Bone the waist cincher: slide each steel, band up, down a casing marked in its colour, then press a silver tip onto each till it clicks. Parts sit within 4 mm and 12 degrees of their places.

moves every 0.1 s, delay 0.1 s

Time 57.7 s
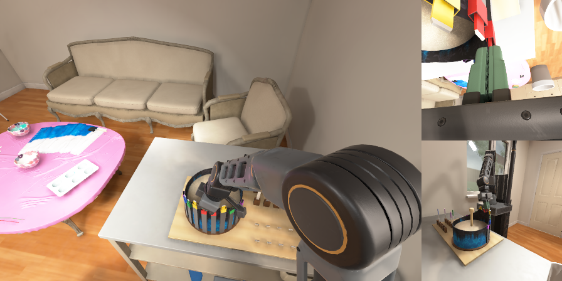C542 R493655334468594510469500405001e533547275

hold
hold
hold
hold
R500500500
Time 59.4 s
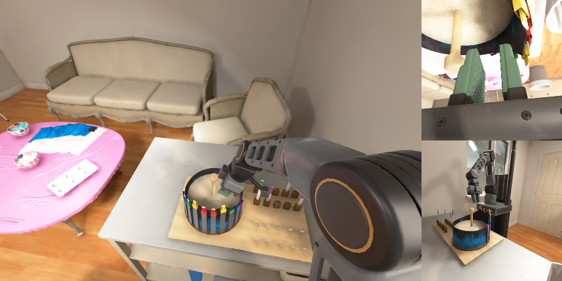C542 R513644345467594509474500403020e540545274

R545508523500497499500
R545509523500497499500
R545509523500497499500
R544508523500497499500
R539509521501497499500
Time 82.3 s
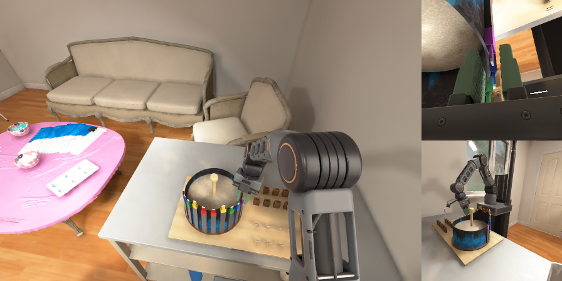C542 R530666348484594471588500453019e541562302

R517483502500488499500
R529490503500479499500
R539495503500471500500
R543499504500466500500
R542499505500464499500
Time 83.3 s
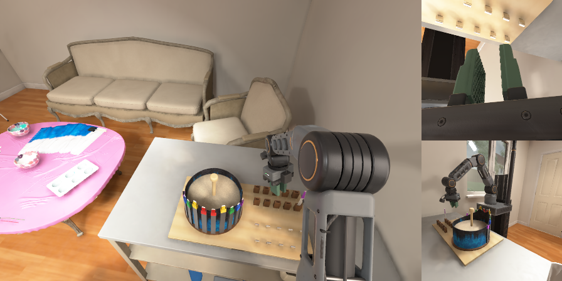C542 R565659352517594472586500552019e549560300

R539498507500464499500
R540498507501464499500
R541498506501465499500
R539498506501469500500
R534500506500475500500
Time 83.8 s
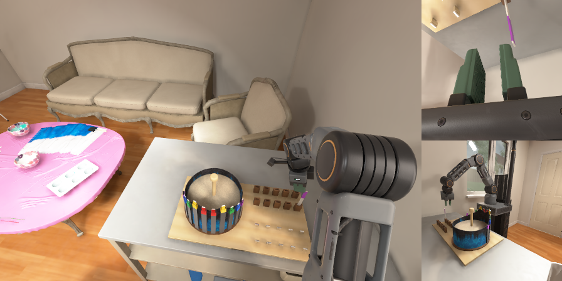C542 R586658356530595488537500593019e555558297

R523505504500484499500
R511509502500493499500
R504507500
R501503500
hold
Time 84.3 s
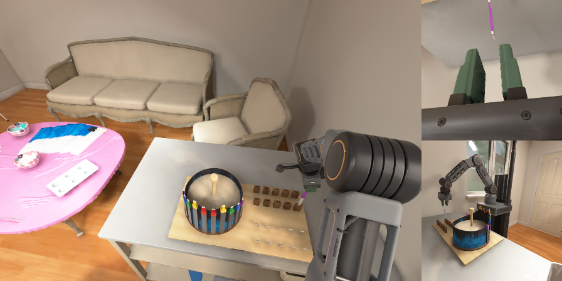C542 R595661357532594494517500598019e559559297

hold
R500507502
R500514503
R500518502
R500517501500500500480
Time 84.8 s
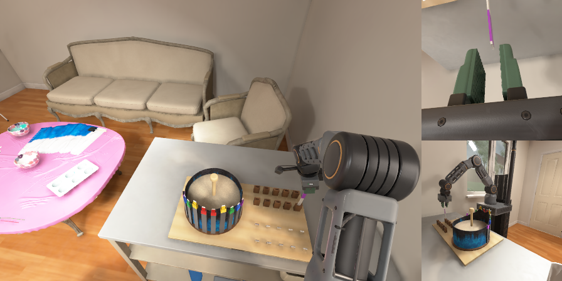C542 R595665357532594494518500598019e559561299

R500512500
R500507500
hold
hold
hold
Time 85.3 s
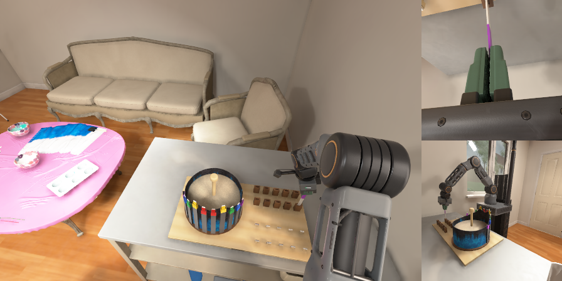C542 R595669357532594494518500598001e560564302

hold
R500500500
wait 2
R500489500
R500477500
R499463499501501500500
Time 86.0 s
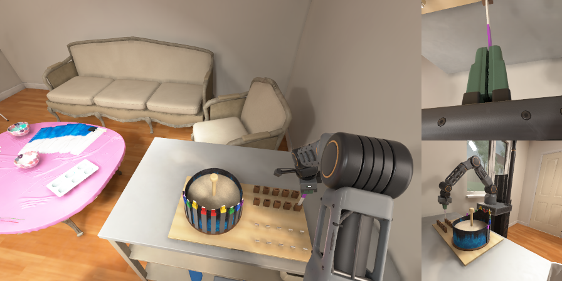C542 R595666357532594494518500598001e560563301

R496454498500503500500
R488451495500506500500
R479453492500509500500
R470459488500512501500
R462466486499513501500
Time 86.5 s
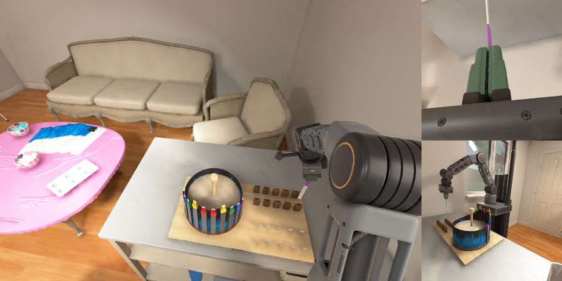C542 R588642355532594492528499596001e555553290

R457473485499513500500
R453478484499514500500
R451482484500515500500
R450485485500515501500
R448488487499515501500
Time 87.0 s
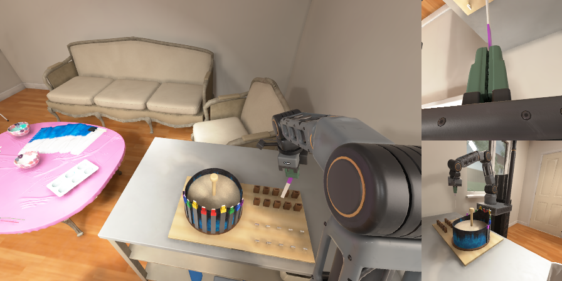C542 R564629347529594484551499586001e546547279

R447491489499516501500
R446493492499517501500
R445494495499517501500
R445496498499516500500
R445497501500516500500
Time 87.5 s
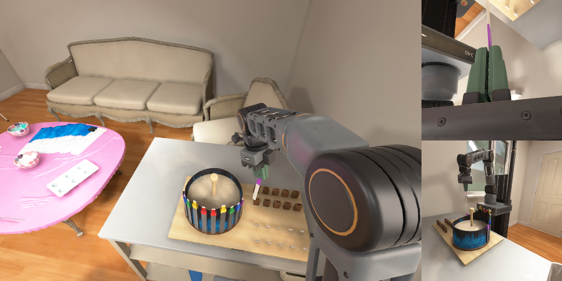C542 R536624343522595476574500567001e540546277

R445497504500516501500
R445497507500516501500
R446498510499516500500
R446499513499515500500
R446501515500514501500
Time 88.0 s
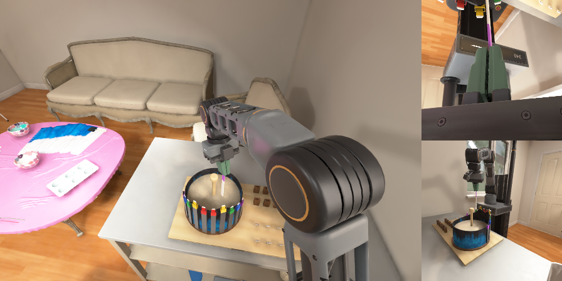C542 R507622346515594470590499544001e531551284

R447503516500514501500
R448507518500514501500
R450511519500513500500
R457518517500511500500
R466523513500509500500
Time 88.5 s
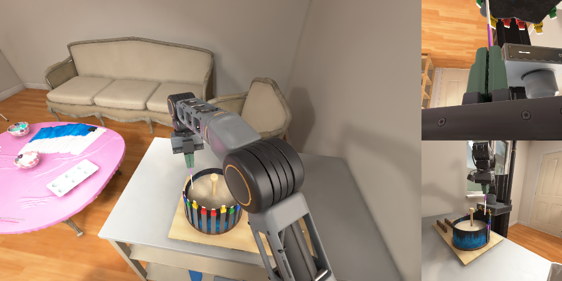C542 R480625356507594468598499521001e518563297

R480522508500506501500
R491519504500503501500
R498512502
R499507501
hold
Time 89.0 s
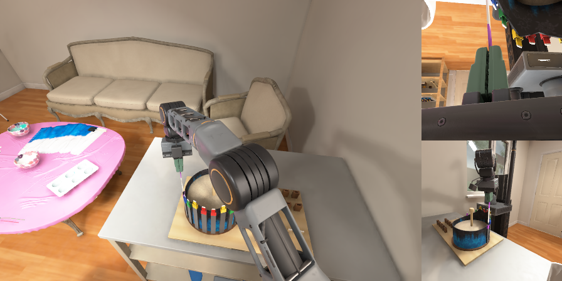C542 R473634359504594467599500514001e513572303

hold
hold
R501503501
R501507501
R501512500499500500500
R500518500
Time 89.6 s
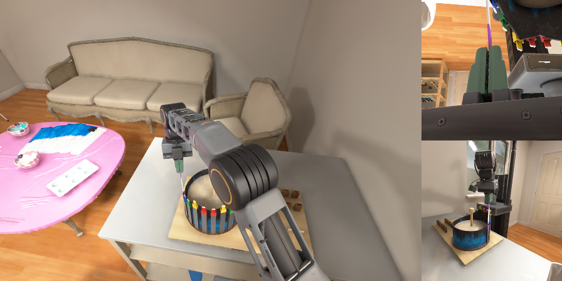C542 R473635359504594467599500514001e512572303

R500528500
R500536500
R500541500
R500543500
R500541500
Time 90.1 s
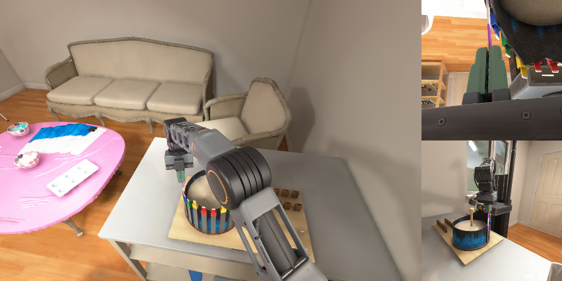C542 R473651359504594467599500514001e511577306

R501536500
R500525501
R500514501501501500519
R500506500
R500502500500500500500
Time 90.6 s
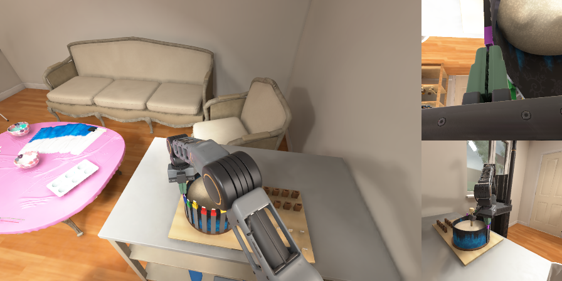C542 R473667359504594467599500514001e509583310

hold
hold
hold
hold
hold
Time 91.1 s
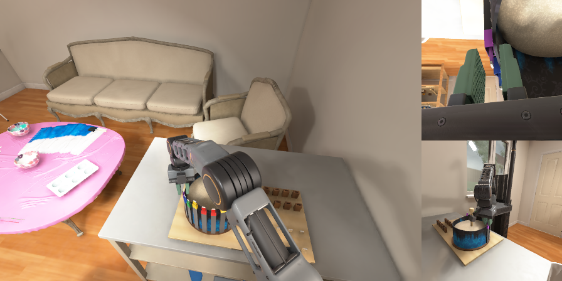C542 R473668359504594467599500514019e509584310

hold
R501490500
R501478500500499500500
R504464498501496500500
R509457495502492500500
R519456491503488500500
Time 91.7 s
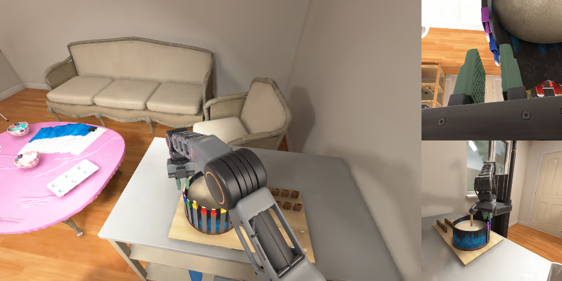C542 R474657358506595468598500518019e510579307

R528461487504486501500
R537471482504485501500
R543481479504484501500
R546490478504484502500
R547496477504483502500
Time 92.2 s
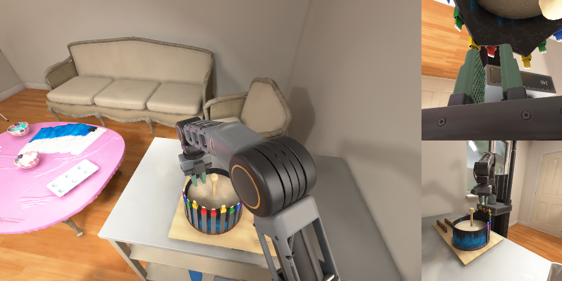C542 R492641350511597477590500543019e520560294

R547502477504482502500
R546506477504482502500
R545510478503483502500
R544513479503483502500
R542518480503482503500
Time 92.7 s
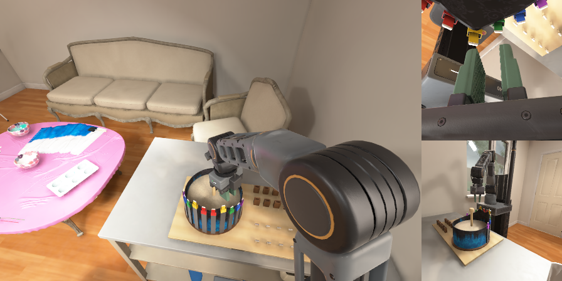C542 R516644337512599488572500570019e533548278

R541523480503482503500
R538529481503483503500
R534534483503483503500
R529540486502484504500
R524544489502484504500
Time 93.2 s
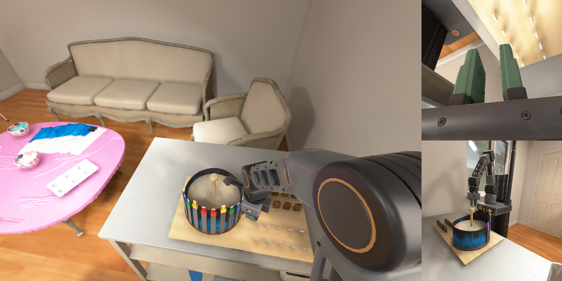C542 R536659327507600496545500589019e540545273

R518548491502485503500
R513549493502486503500
R508546496501488502500
R505540498501490502500
R502530499501493501500
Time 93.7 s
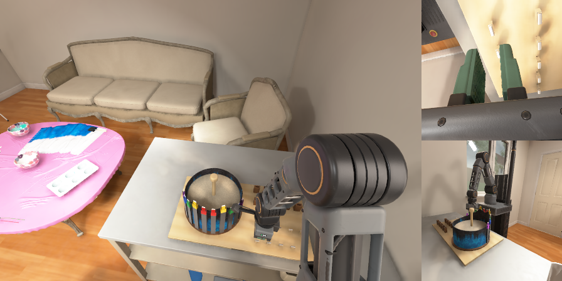C542 R543684323501600500522500598019e543553291

R501519500
R500509501
hold
hold
hold
R499507499
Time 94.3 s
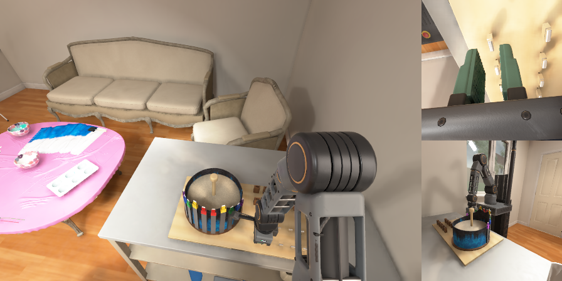C542 R544691323500600500518499598019e544559300

R500515499
R500518500
R500517500500500500480
R500512500
R500506500
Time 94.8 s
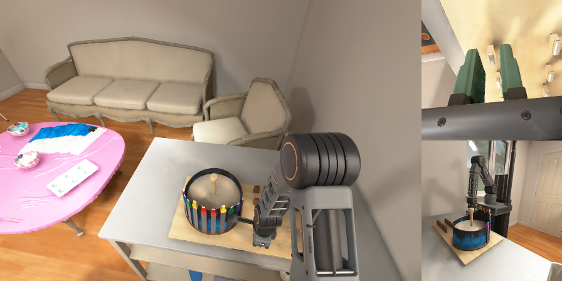C542 R544698323500600500518500598019e543565306

R500502500
hold
hold
hold
hold
R500489500
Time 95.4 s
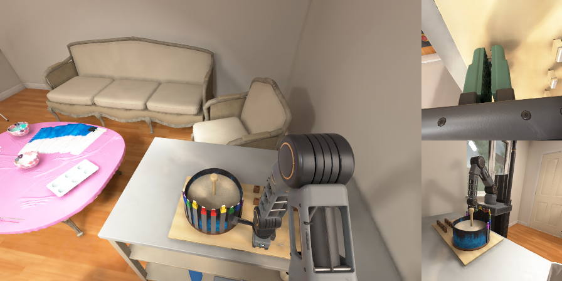C542 R544699323500600500518500598005e543566307

R500476500500501500500
R499462500500505501500
R497452501500510501500
R495447502499514500500
R492446504499515500500
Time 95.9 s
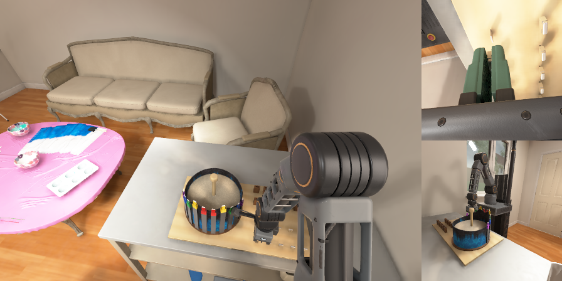C542 R543685323500600501525499597005e543555294

R487447507499516500500
R482448509500518501500
R476452512500519501500
R471457514499519501500
R464465518499519500500
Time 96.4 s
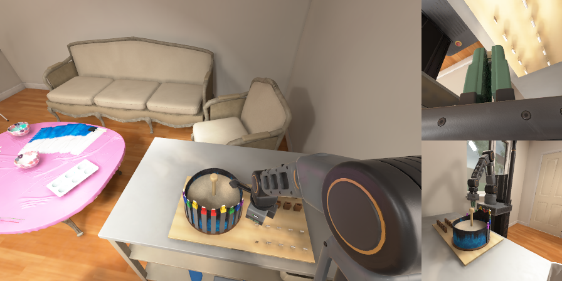C542 R535657327500600501553500585005e542544270

R459473521500519500500
R455484523500519501500
R453492524500519501500
R452499524500519501500
R451503525500519501500
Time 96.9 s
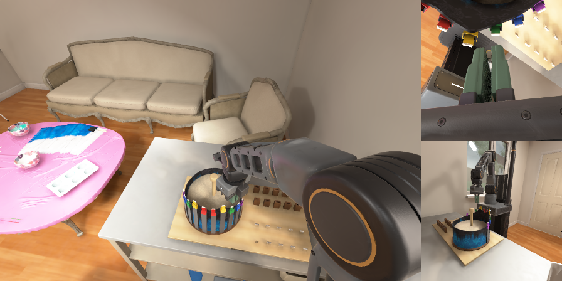C542 R514644338500600500579500561005e536545273

R451506525500519501500
R451507525500518500500
R451510525500517500500
R452513524500516501500
R458517522500514501500
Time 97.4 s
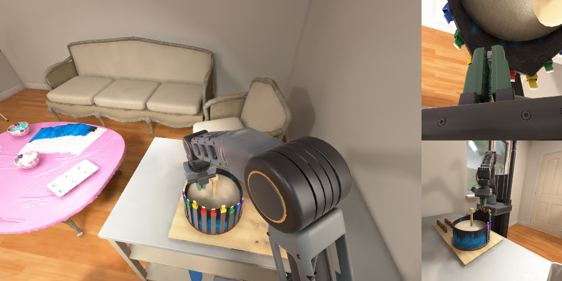C542 R488647351501600500595499531005e523555287

R465520518500511501500
R478521511500507501500
R490518506501504501500
R497510503
hold
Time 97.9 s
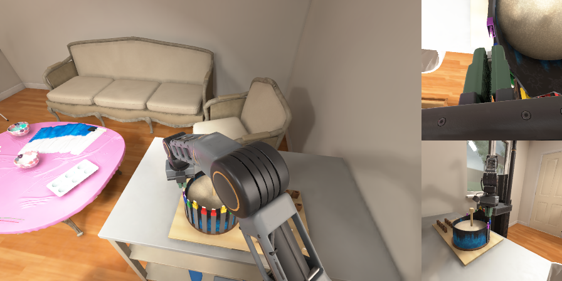C542 R473656359500600500599500514005e513566297

R500501500
hold
hold
hold
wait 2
R501506500
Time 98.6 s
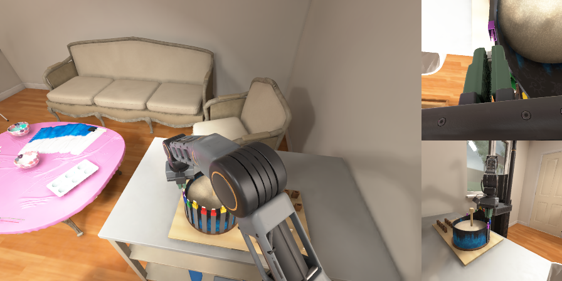C542 R473657359500600500599500514005e513566297

R501513499
R500516499
R500515500
R500512500
R500509500
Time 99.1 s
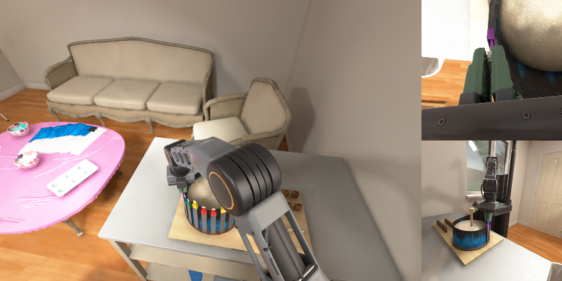C542 R473664359500600500599500514005e512568299

R500505500
hold
hold
R500506500
R500511499
hold
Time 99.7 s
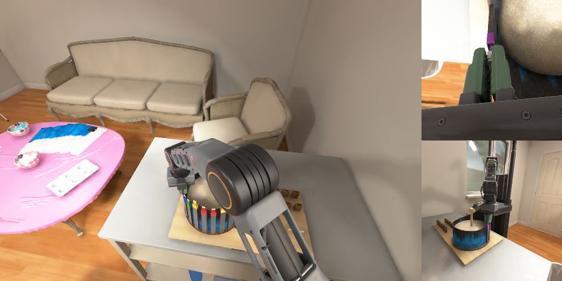C542 R473666359500600500599500514005e511569300

R501506500
hold
hold
R500502500500500499515
R500500500
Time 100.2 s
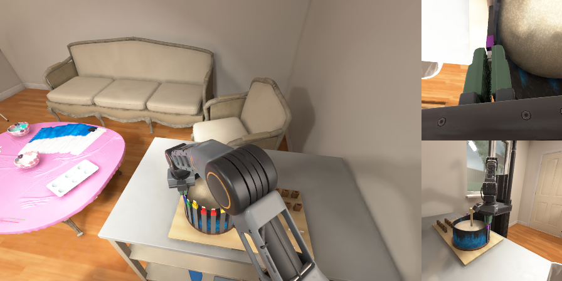C542 R473667359500600500599500514005e511570300

hold
hold
hold
hold
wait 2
R500489500
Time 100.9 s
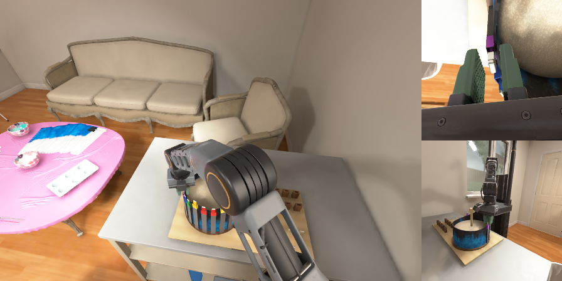C542 R473667359500600500599500514020e511570300

R501477499500499500500
R507466497500496500500
R514461493500492500500
R526463488500489500500
R536469484500487500500
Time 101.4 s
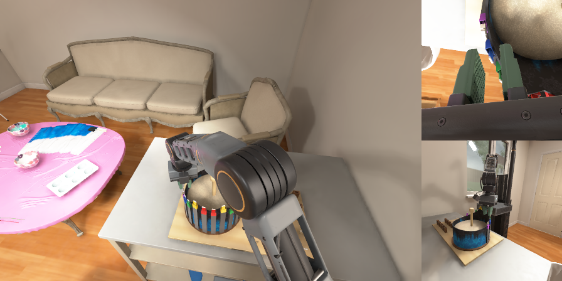C542 R477652357500600501598500522020e515563295

R544479481500485500500
R547487479499484500500
R549493478499484499500
R550497478500483499500
R550501478500482499500
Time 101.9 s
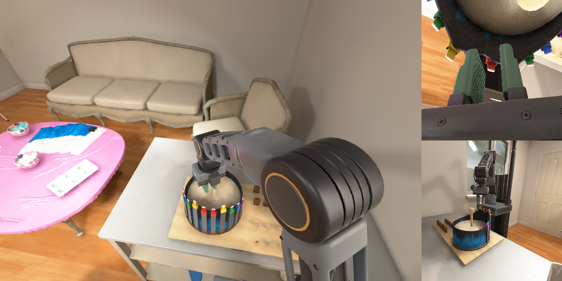C542 R501644346500600500588500548020e529550282

R550503477500482499500
R550506478500482499500
R549510478500482500500
R548515479500482500500
R547519479500482499500
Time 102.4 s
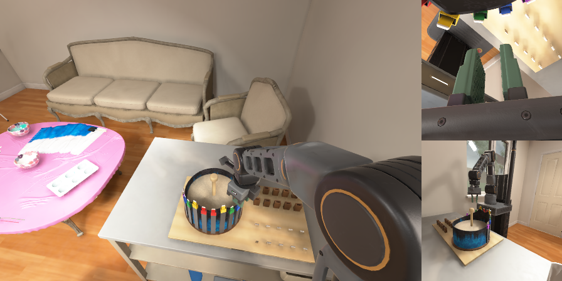C542 R526647334499600500567501574020e539544270

R545525481500482499500
R541531482500483499500
R536538485500484499500
R530544487500484499500
R524549490500484499500
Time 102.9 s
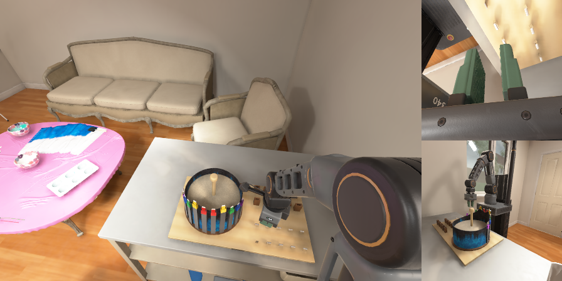C542 R547663324499600500541500591020e545545272

R518551492500485499500
R512548495500488499500
R507543497500490499500
R503532499501494499500
R501521499
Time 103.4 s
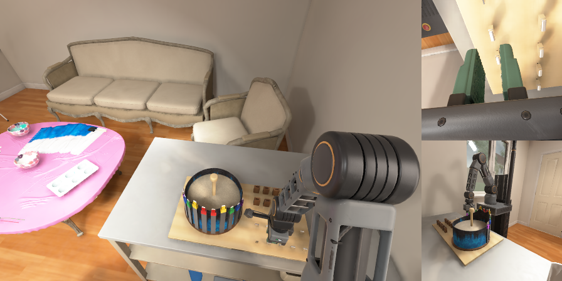C542 R554687321500600499518501598020e550555294

R500510500500499500500
hold
hold
hold
R500507500
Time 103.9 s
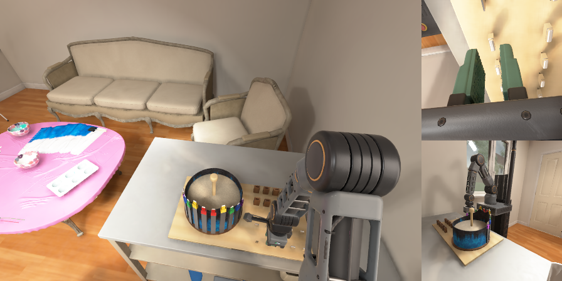C542 R554691321500600500517500599020e551559299

R500515500
R500518500
R500517500500500500480
R500512500
R500506500
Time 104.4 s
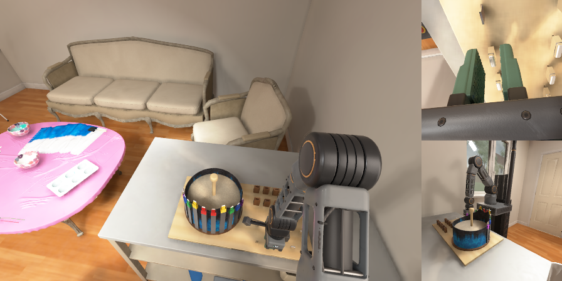C542 R554698321500600500517500599020e552565305

R500502500
hold
hold
hold
hold
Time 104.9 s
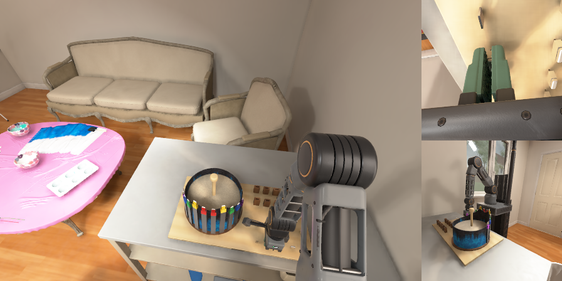C542 R554699321500600500517500599005e552566306

hold
R500490500
R499478500500501500500
R498464501500504500500
R496455503500507500500
R492451506500510500500
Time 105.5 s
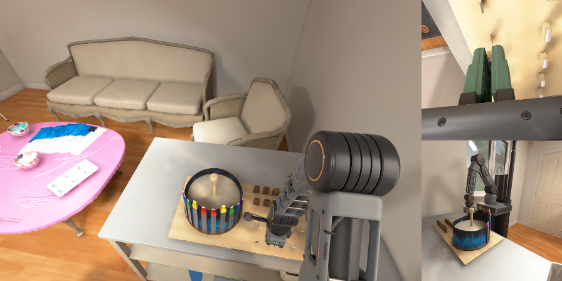C542 R554688321500600500521500598005e551559299

R487451508500512500500
R481454512500513501500
R476457516500514501500
R470463521499515501500
R465469523499515501500
